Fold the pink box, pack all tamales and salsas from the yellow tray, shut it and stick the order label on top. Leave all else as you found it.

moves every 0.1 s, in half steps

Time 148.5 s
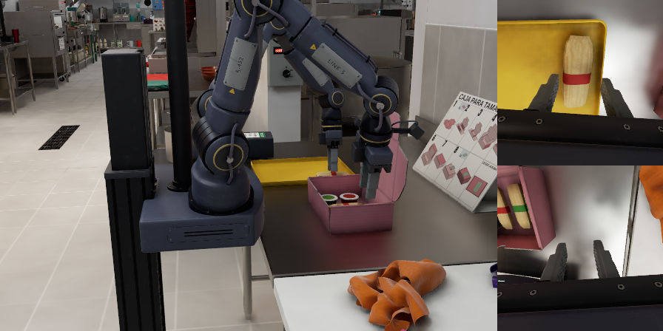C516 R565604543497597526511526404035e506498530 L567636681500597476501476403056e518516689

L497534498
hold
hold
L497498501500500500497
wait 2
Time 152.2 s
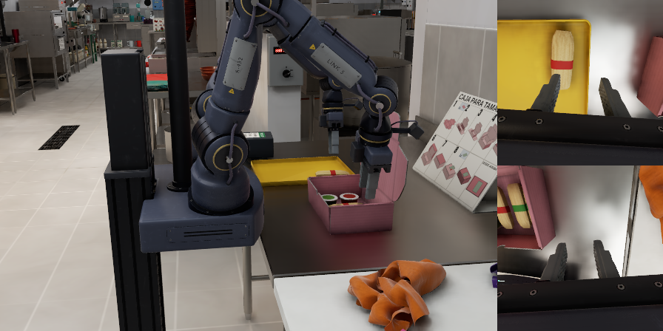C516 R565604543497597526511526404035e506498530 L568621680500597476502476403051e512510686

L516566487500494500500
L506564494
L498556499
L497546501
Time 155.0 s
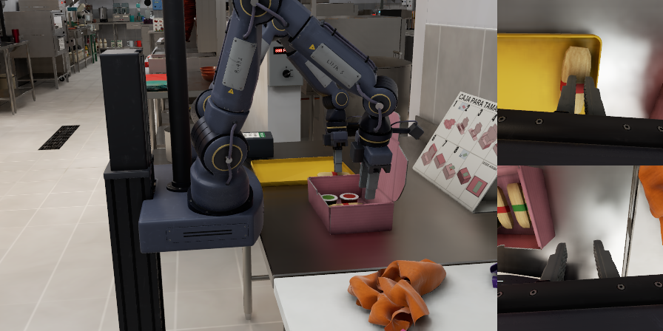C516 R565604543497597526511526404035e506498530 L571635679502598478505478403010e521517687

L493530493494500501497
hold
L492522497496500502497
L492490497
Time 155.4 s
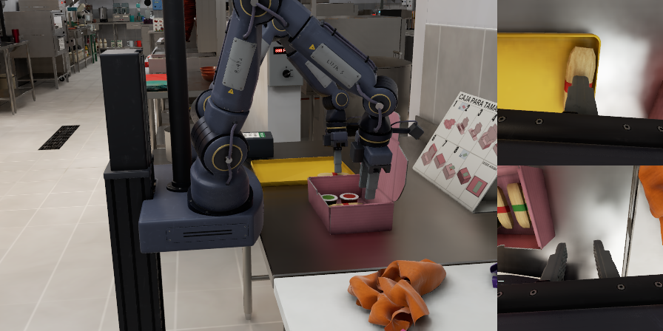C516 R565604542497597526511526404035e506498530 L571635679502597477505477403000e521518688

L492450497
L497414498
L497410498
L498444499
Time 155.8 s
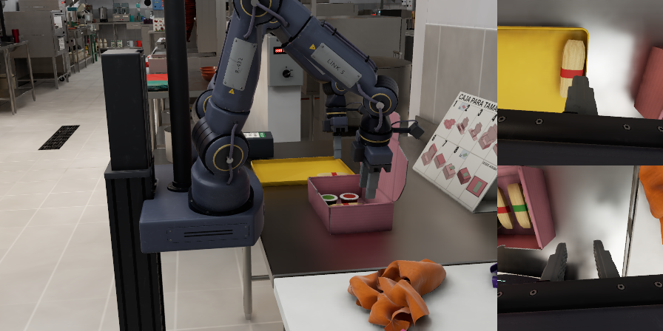C516 R565604543497597526511526404035e506498530 L571621678501597476505476403000e513510685

hold
L499498502
hold
L496500499500500500540
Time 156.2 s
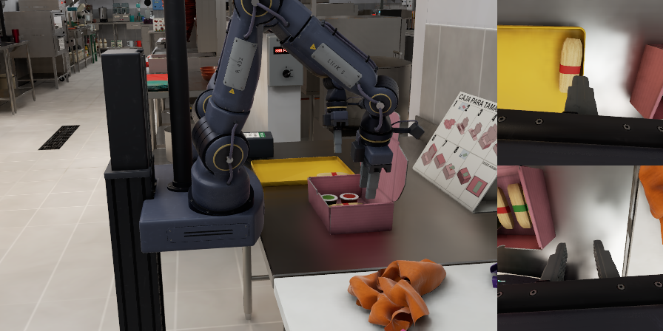C516 R565604543497597526511526404035e506498530 L571618678501597476505476403000e512509685

L479506498500498500540
L466510497500498500540
L473506497500498500540
L491502499500500500540
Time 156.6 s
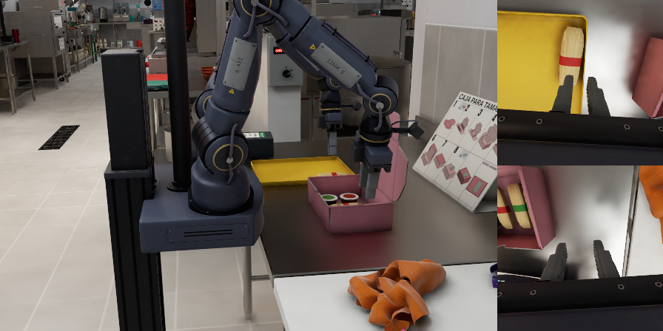C516 R565604543497597526511526404035e506498530 L566620678501597476506476403018e509508685

hold
hold
hold
hold
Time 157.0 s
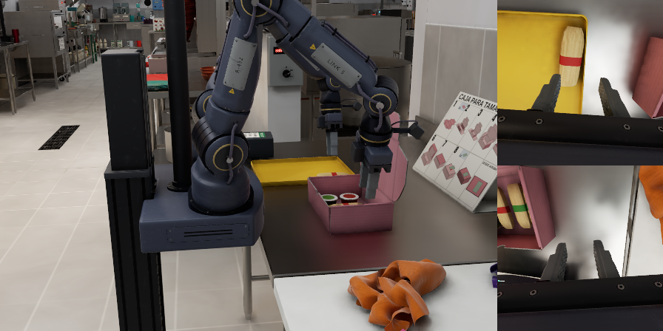C516 R565604543497597526511526404035e506498530 L566620678501597476506476403051e509508686

L502530501501508498500
L505560503501514498500
L505566503500510500500
L502556501500506500500
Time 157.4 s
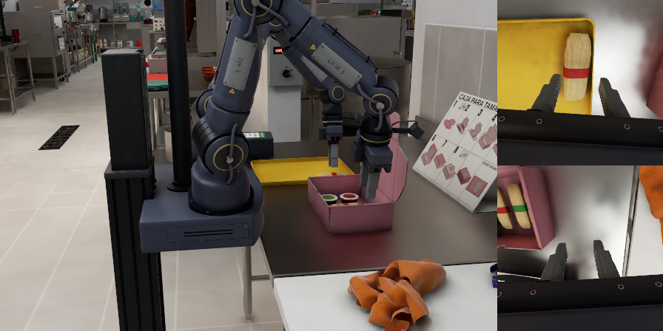C516 R565604543497597526511526404035e506498530 L567631679499597476499476403051e516514688

L498548499
L498542499
L498524499
hold
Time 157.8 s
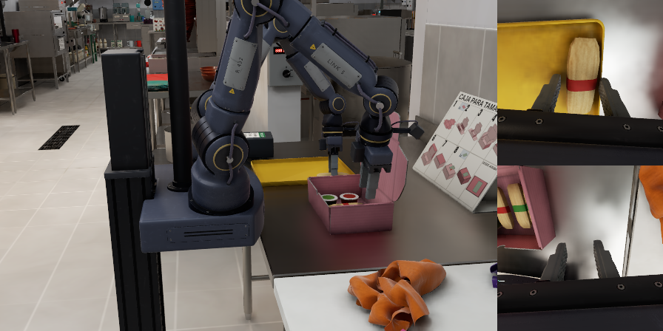C516 R565604543497597526511526404035e506498530 L567639678499597476498476403051e521519689

hold
L498498499500500500497
hold
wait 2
L497500501500500500497
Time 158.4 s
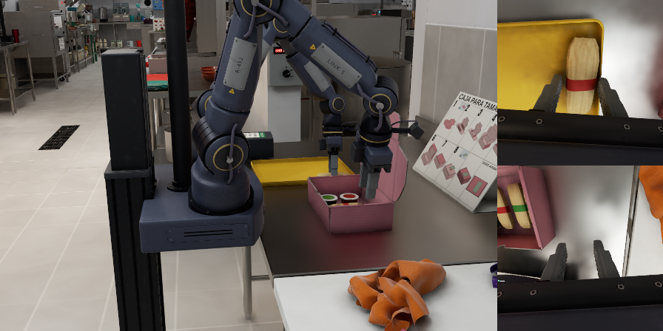C516 R565604543497597526511526404035e506498530 L567639678499597476498476403048e521518689

hold
L498498499500500500497
L498498499
L500498500500500500497
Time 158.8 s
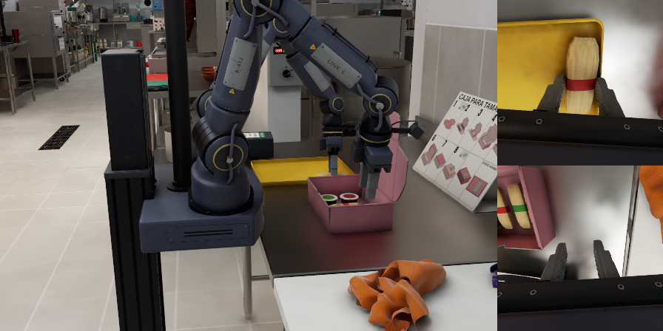C516 R565604543497597526511526404035e506498530 L567639678499597476498476403042e521518689

hold
L497500501499500497497
hold
L497494501500500500500
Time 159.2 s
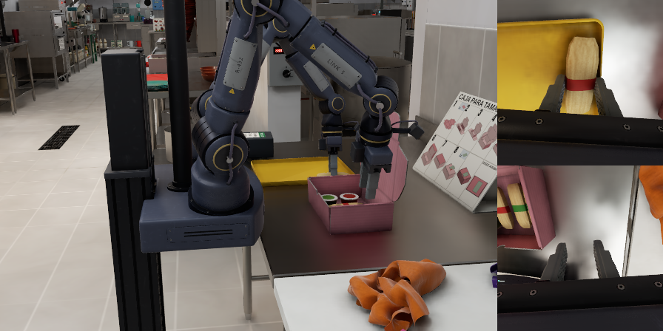C516 R565604543497597526511526404035e506498530 L567639678500597476498476403038e521518689

L498462499500500500497
L500424500500500500500
L498408499
L498412499
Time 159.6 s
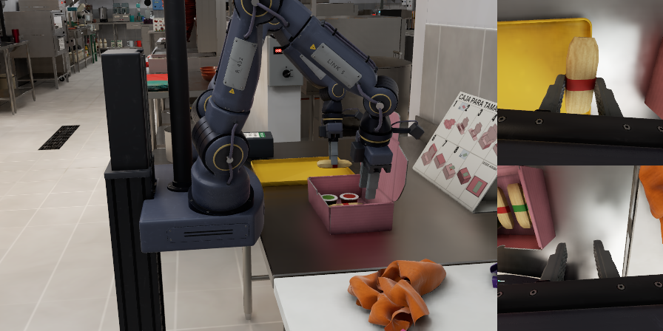C516 R565604543497597526511526404035e506498530 L567625678500597476498476403038e513511687

L498446499
hold
hold
hold
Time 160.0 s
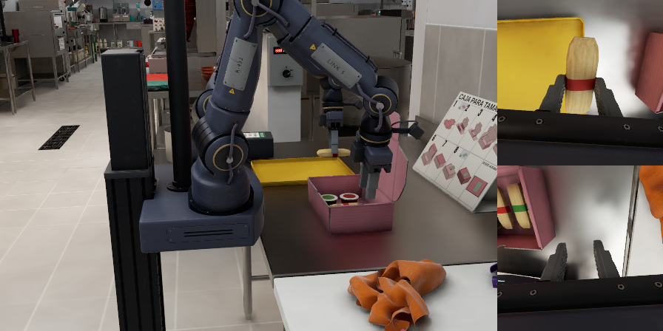C516 R565604543497597526511526404035e506498530 L567619678500597476498476403038e510509686

L497498501500500500513
hold
hold
hold
hold
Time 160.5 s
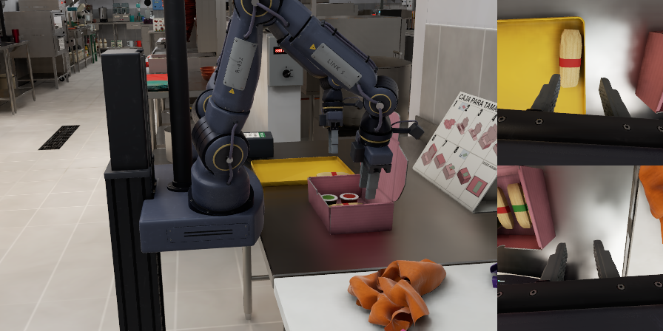C516 R565604543497597526511526404035e506498530 L567619678500597476498476403051e510509686

hold
L501504498500498500500
L508530496500494500500
L514558493500490500500
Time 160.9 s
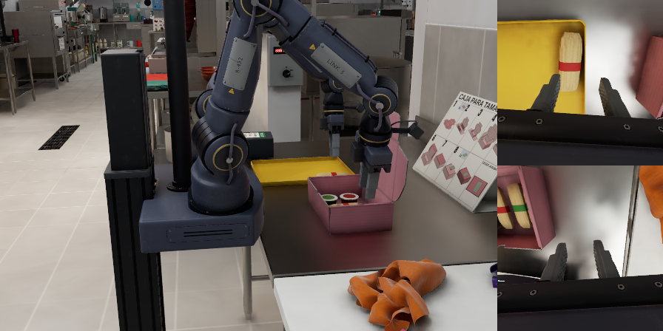C516 R565604543497597526511526404035e506498530 L568621678500597476500476403051e512510686

L513568494500492500500
L507562497
L501554498501498498500
L498544499
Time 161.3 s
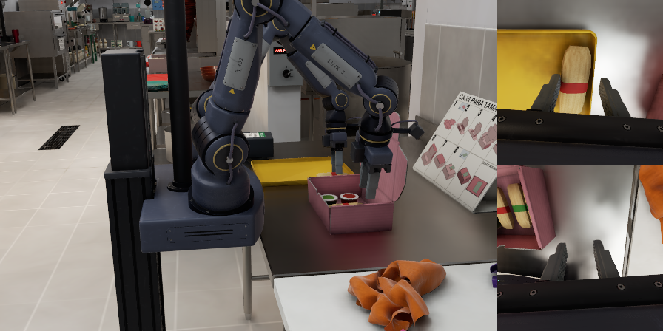C516 R565604543497597526511526404035e506498530 L570637677501597476504476403051e521517688

L497524498
L498506499
hold
L497498501500500500497
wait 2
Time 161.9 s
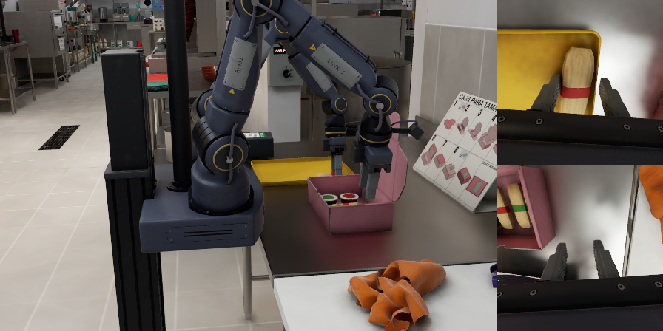C516 R565604543497597526511526404035e506498530 L570639677501597476504476403051e522519688

hold
L500500500500500500497
hold
L498498499500500500497
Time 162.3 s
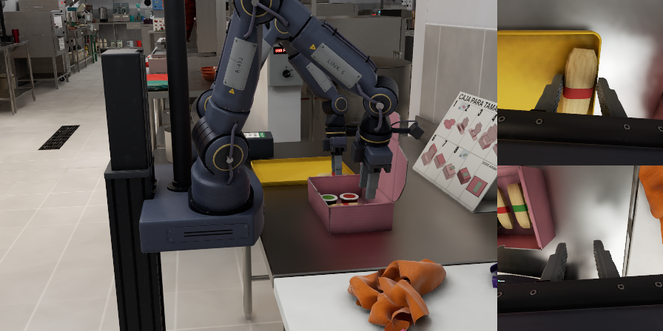C516 R565604543497597526511526404035e506498530 L570639677501597476504476403045e523519688

hold
L497498501500500500497
hold
L498500499498500499497
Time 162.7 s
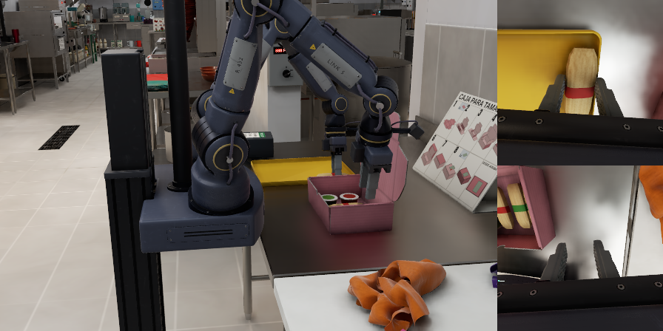C516 R565604543497597526511526404035e506498530 L570639677501597476504476403039e522519688

hold
L498492499500500500497
L498460499
L498424499
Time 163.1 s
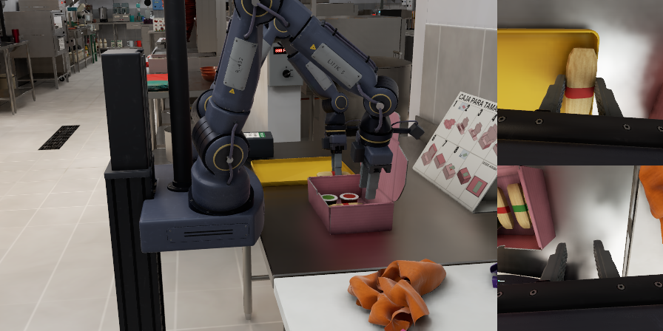C516 R565605543497597526511526404035e506498530 L570635677501597476504476403038e520517688

L498408499
L497412501
L499448502
hold
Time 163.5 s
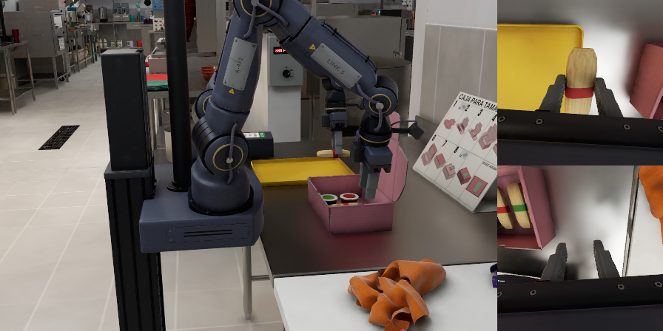C516 R565604543497597526511526404035e506498530 L570619677501597476504476403038e511509685

L500498500
hold
L491496496501504498500
L455488477505524496500
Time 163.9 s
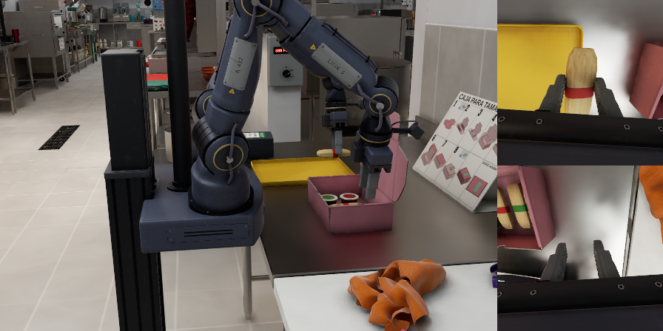C516 R565604543497597526511526404035e506498530 L570618677501597476503476403038e511509685

L423478454507546493500
L438480420508556491500
L474488399510556492500
L497494385511556495500
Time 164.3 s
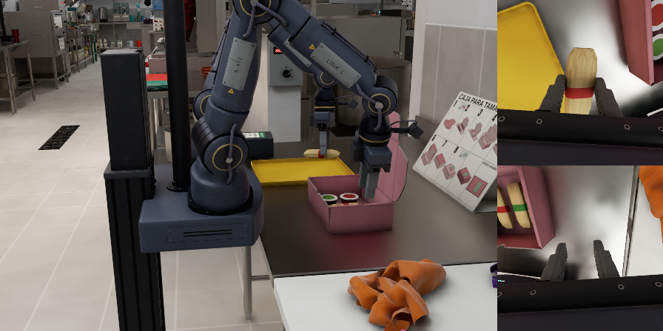C516 R565604543497597526511526404035e506498530 L558615661499598482465483408038e503503681

L504496378509554494500
L505496381507552493500
L505494381508554491500e537500441
L509496378508554491500e540504433
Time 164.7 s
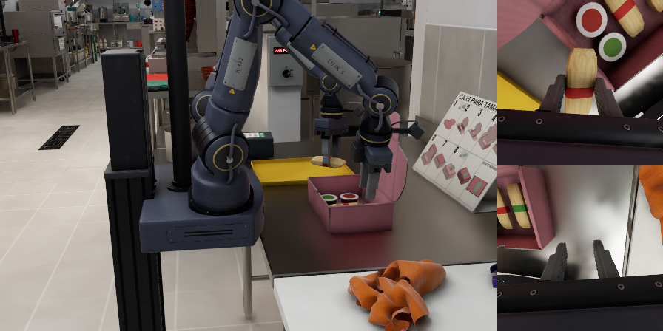C516 R565604543497597526511526404035e506498530 L559614635498600490430492429038e510503670

L511498378508554491500
L514498382510554492500
L515498383510554492500
L515502380507554493500
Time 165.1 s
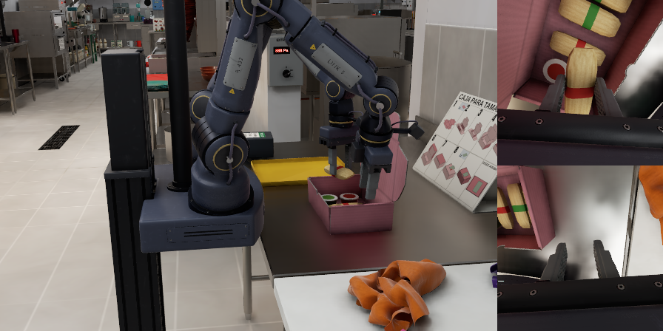C516 R565604543497597526511526404035e506498530 L562614608502600498407501463038e519506653

L514510389507552493500
L511544426504534493500
L507576468502514497500
L503576495
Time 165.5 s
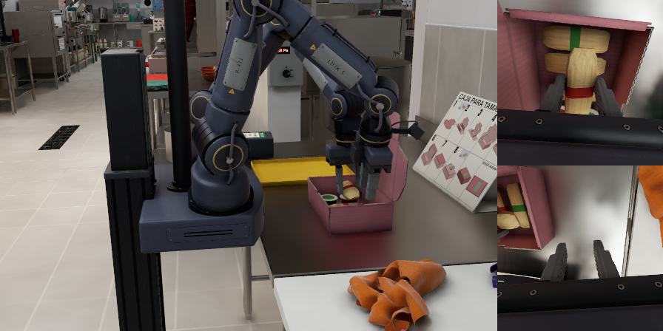C516 R565605542497597526511526404035e506498530 L565624591505600501401505489038e528514639

L501558503
L499528504
L499508504
L499498502
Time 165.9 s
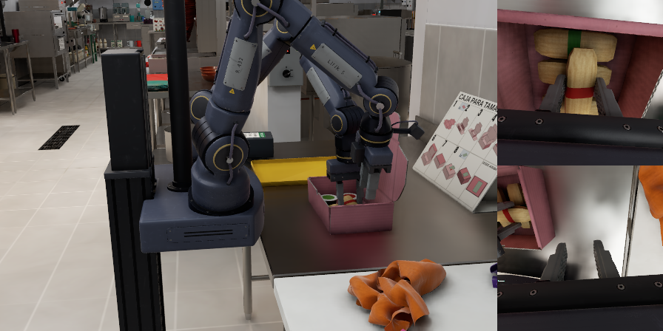C516 R565604542497597526511526404035e506498530 L565632591505600501401506489038e531517636

hold
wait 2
L498498503
hold
L499498504
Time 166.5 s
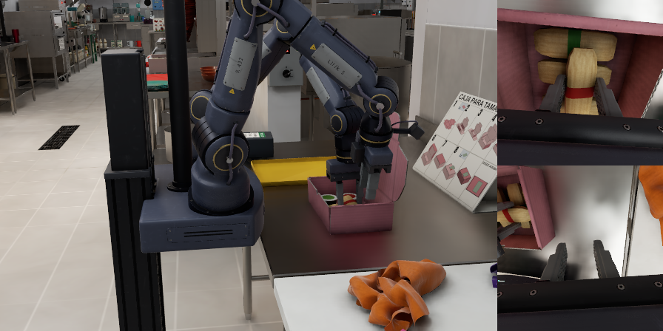C516 R565605542497597526511526404035e506498530 L565632591505600501401506489038e531517636

hold
hold
L497498501
R506490509504488493504 L497498501500500500508
R520476520512468482500
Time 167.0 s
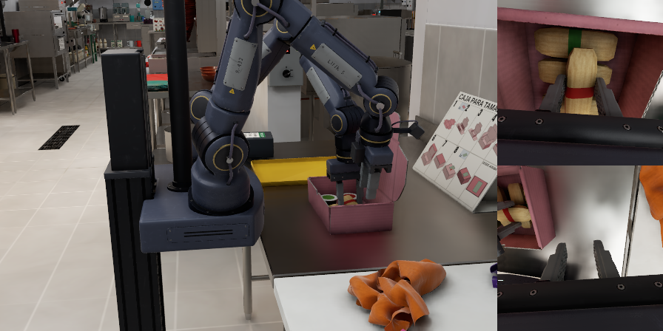C516 R566604543498596527515527405035e506498530 L565632592505600501401506489038e531517636

R530466527517454475503 L496476502496498499503
R533464529519448472500 L495436504492492502500
R534464532519448472504 L492412519489488502490
R532464531519450472500 L491418542488486504500
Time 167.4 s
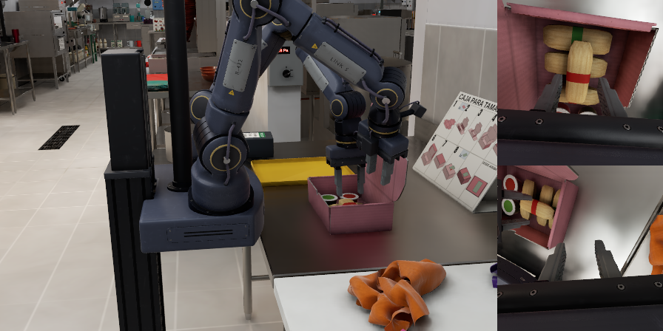C516 R573597549504592540553532422038e506498528 L565621593505600496401504484046e526512644

R535462530519448472500 L491426564488486504486
R533464529519448472500 L491436578488486504500
R532464531519448472503 L491444583488486504495
R533464529519448472500 L491446583488488504500
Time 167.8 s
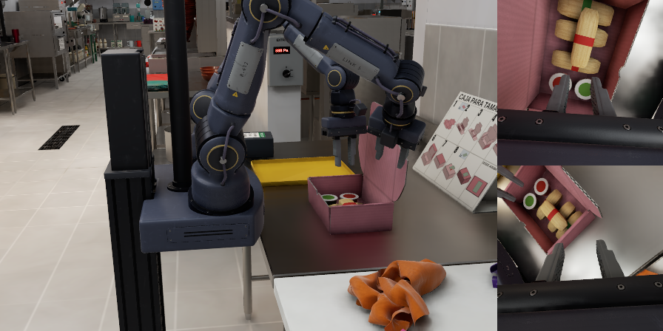C516 R581589555504584555585526454042e511500526 L563606609503599487404499473027e515504662

R532464528519448472500 L491444583489488502496
R532464528519448472500 L491442585489488502500
R531464530519450472503 L492444581488488504495
R533464529520450473500 L492444584488486504500
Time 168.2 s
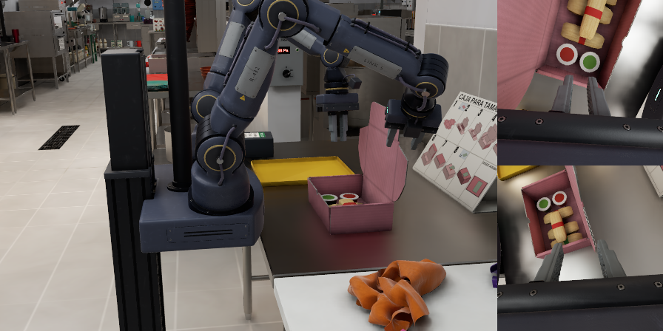C516 R587582561498576565599512489045e519504526 L562595625503598479406496466018e501500676

R526474522516462479500 L497444580488486504495
R511488512508480488500 L507442577488486504500
R501496503502496497500 L530444560488486504496
L559448534488486504500
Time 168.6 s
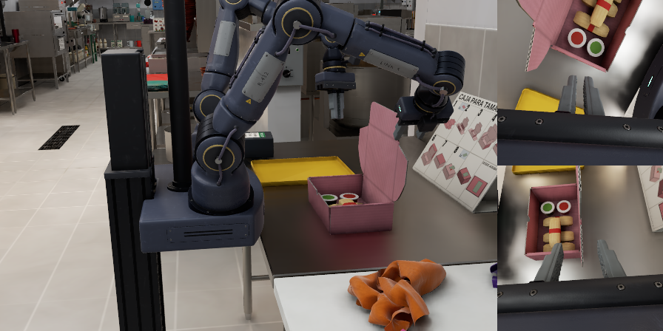C516 R592578564492570570599500512045e524507525 L565581643503595469411488455009e492499681

L580456513488486504500
L588462501489486502500
L586466485489488502491
L581470465489488502500
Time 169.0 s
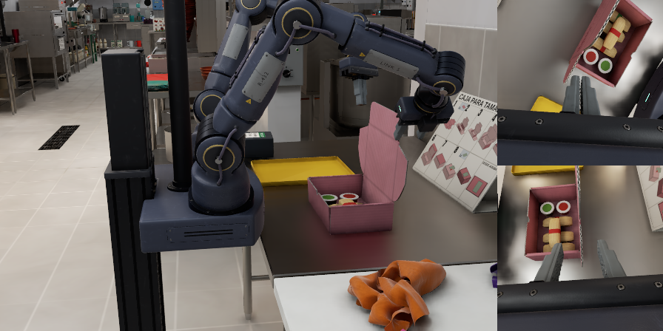C516 R592578564492570571599500512045e524507525 L584573643504592461416481448000e505504681

L563480441492490502500
L536496421
L517506406
L511508400
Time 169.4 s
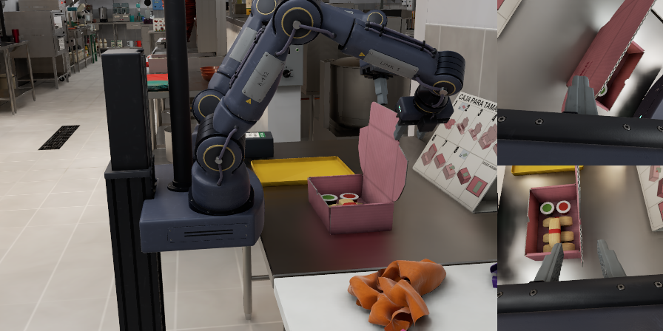C516 R592578564492570570599500512045e524507525 L593571627504591458419479445000e516508674

L510508401
L510510401
L505508427
L500502467
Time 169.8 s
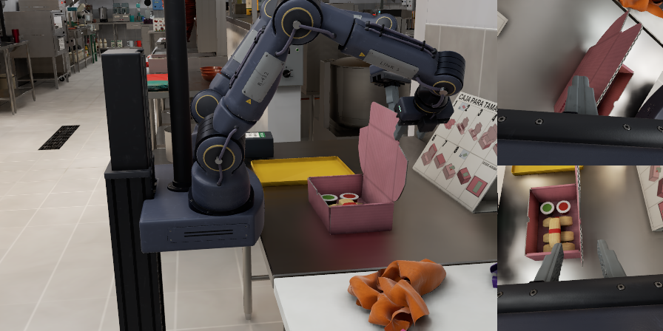C516 R592578564492570571599500512045e524507525 L596573607504591458419479445000e523510665

R496498502
hold
hold
hold
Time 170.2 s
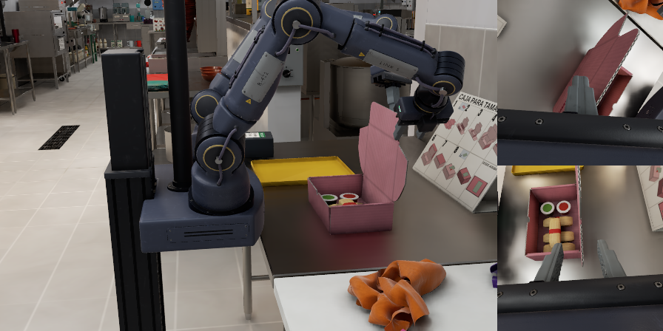C516 R592578564492570571599500512045e524507525 L596573606505591458419479445000e523510665

R495520523e510502514 L499502473
R492542545 L499504451
R492550555 L498504463
R492550552
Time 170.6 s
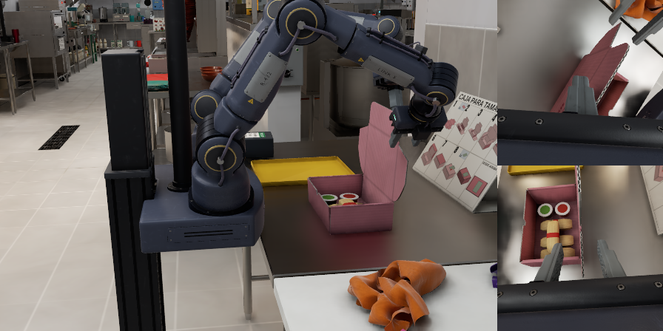C516 R591584570492570571599500512045e526508528 L596574599504591458419479445000e525511661

R492548552
R491546549500500500460
R493528532500500500460
R496508509498500499460
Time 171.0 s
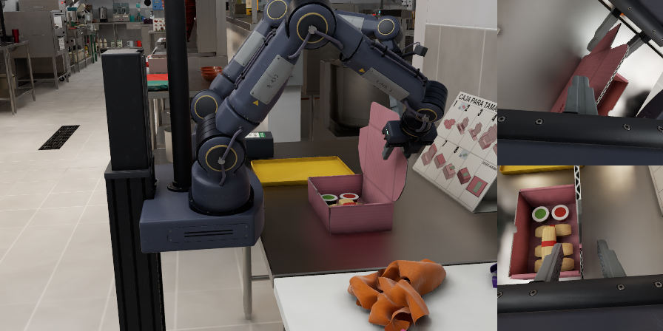C516 R590595581491570571599500512044e530510530 L596574599505591458419479445000e524511661

R497498501498500499460
R497498501500500500471
hold
hold
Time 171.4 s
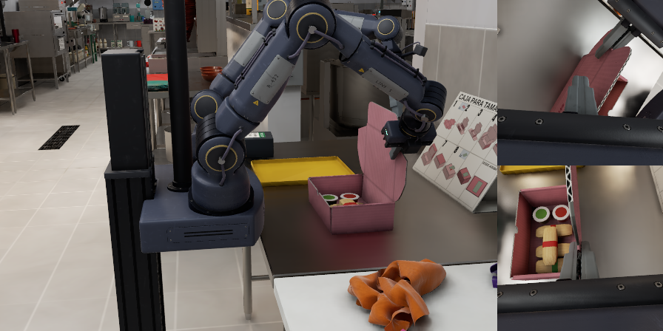C516 R590595581491571570599501512003e530510530 L596574599505591458419479445000e524511661

R500498500
L496498499
L475492498
L455486496
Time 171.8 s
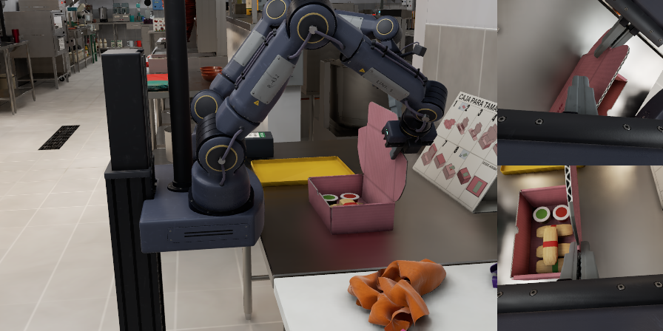C516 R590595581491571570599501512003e530510530 L595574599505591458419479445000e523509662

L446492495
L447502493
L447514493
L448526495
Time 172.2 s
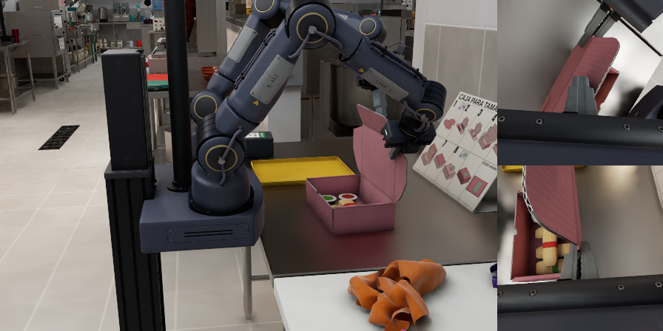C516 R589595581491570570599499514003e530509530 L584574598506590458419480445000e516505664

L455538496
L465546498
L478544500
L486542500
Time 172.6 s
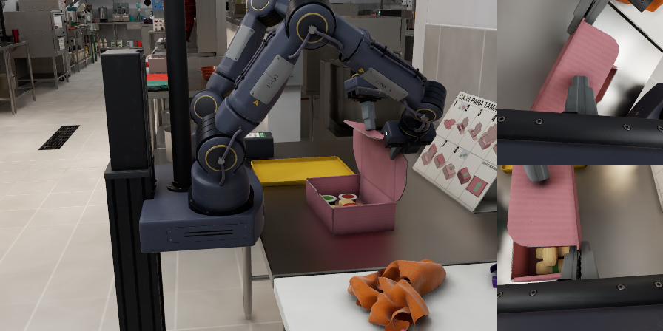C516 R590595582490571570599500514003e530510530 L578582597506590457419480445000e514504666

L492540502
L496538502
L496528502
L496512502
